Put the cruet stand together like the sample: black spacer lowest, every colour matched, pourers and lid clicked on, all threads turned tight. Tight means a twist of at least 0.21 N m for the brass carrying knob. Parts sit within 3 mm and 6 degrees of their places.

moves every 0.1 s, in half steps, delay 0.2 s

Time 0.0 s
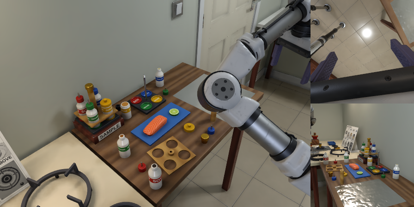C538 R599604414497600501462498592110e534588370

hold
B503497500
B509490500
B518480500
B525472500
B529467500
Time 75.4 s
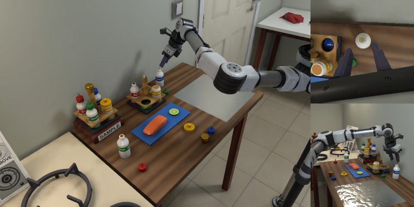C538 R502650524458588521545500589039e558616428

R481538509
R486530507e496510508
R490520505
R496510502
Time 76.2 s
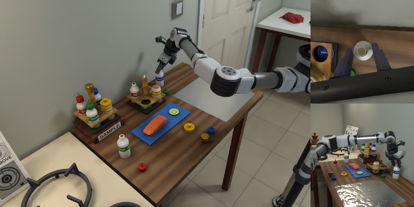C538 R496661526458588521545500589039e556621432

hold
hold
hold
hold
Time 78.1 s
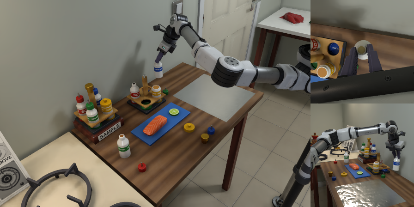C538 R495644524456588516534500594020e557612435

R469496456500464502500e502492500
R469500454500466502500e502494500
R471504454500466500500e502496500
R471508452500464500500e500498502
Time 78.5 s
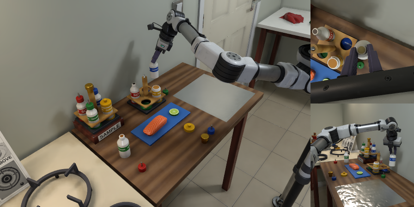C538 R489641516453588504509500600020e558608435

R471508454500464502500e498500504
R473512457500468502500e498502504
R478516465500474500500
R485516475500482500500
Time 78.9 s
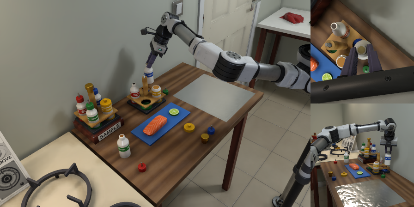C538 R483643506453588492482500598020e558608436

R493516484500490500500
R498510492500494500500
hold
hold
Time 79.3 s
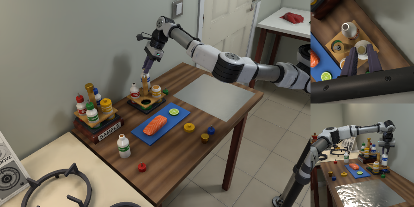C538 R480647500455588486469500595020e557609436

hold
R500500502
R502502504498500502500
R502506506
R504508506500500502500
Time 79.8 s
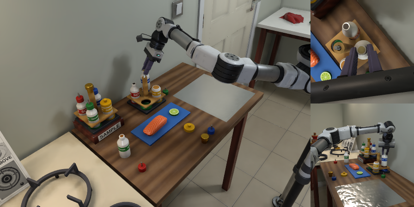C538 R479647500455588485467500595020e557610436

R502510502500502502500
R502510500
R500510500
R500510500
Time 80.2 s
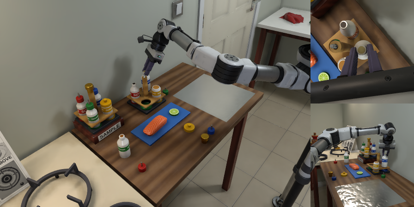C538 R480649501454587485468500595020e557611436

R500508500
R500508500
R500510500
R498510500
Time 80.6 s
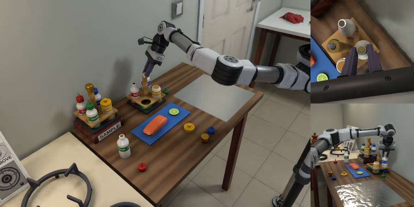C538 R480652501454587485468500595020e557612436

R498510500
R500510500
R500510500
R500508500
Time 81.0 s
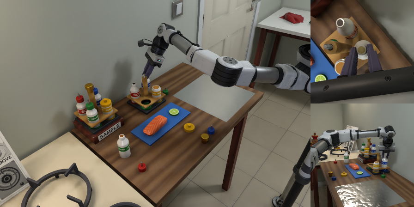C538 R480654501454587485468500595020e556613436

R500508500
R500510500
R500508500500500500511
hold
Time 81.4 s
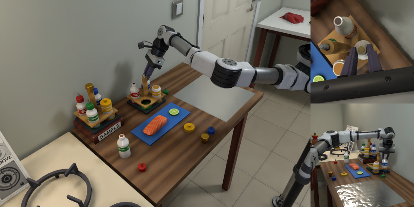C538 R479656501454587485468500595020e556614435

hold
hold
hold
hold
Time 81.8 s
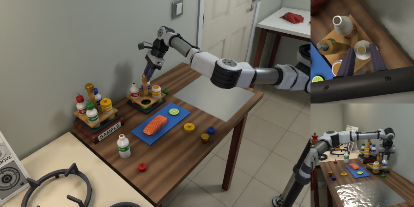C538 R479657501454587485468500595030e556615435

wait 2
R506490502e504488498
R512476503e504480500
R520456505e506474500
R524440507e508468502
R518424505e508462508
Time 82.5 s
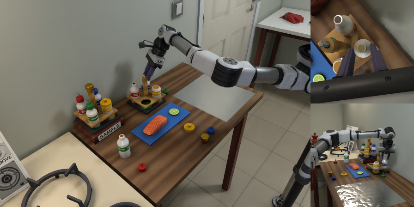C538 R481655501454587485468500595031e557613435

R508420498e510462505
R496436468
R488458435500500500508
R483480411500502500500
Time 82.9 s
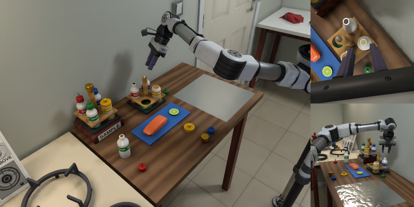C538 R485640502454587485468500595031e559605436

R482496401
R480506397500502500500e524506426
R480510395500502500500e526506430
R480510395500502500500e526510434
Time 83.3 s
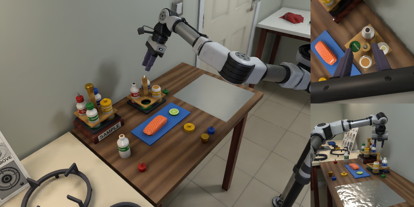C538 R482634485453587485469500595039e562604424

R482512397500502498500e526514438
R482512397500504498500e527516442
R482512397e527514448
R480510397
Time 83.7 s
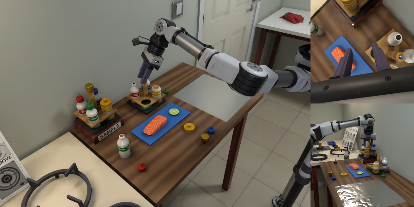C538 R478636463453587486471500596039e568606410

R480510397500502500500
R480512395
R482512395498502500500e524514465
R482514397498502500500e522512469
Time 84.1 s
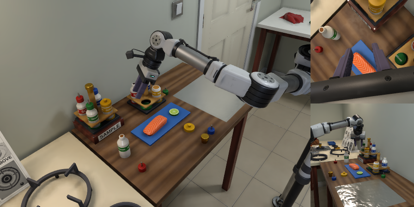C538 R474639441453588487473500596039e573610400

R482520401500502500500e518516473
R483530411500502500500e515522477
R488536425e509524481
R491536454500502500500e509522485
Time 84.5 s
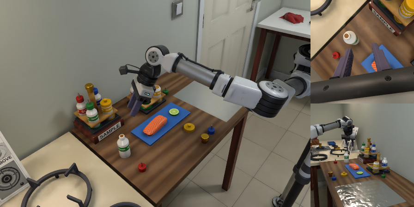C538 R470642419453588488474500597039e578613393

R497528478
R500516496
R500506500
hold
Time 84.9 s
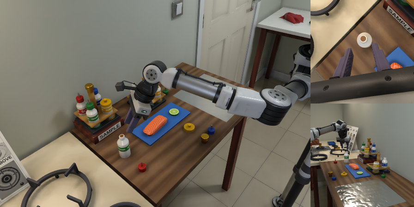C538 R468649407453588488476500597039e579618390

hold
R490508503
R480520503
R474536502
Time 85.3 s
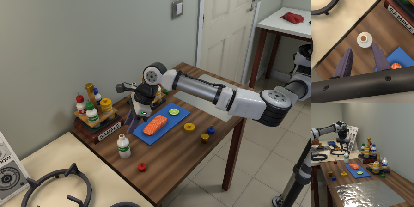C538 R468650407453588488476500597039e579618390

R472546496
R476542495
R482532495
R492516498
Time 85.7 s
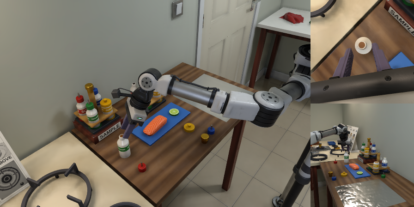C538 R463656407453588488475500597039e576622393

R498506500
hold
R500500500498500500475
hold
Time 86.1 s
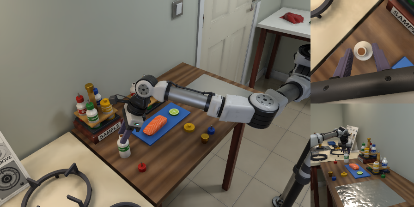C538 R460661407453588488475500597039e574624394

hold
hold
hold
hold
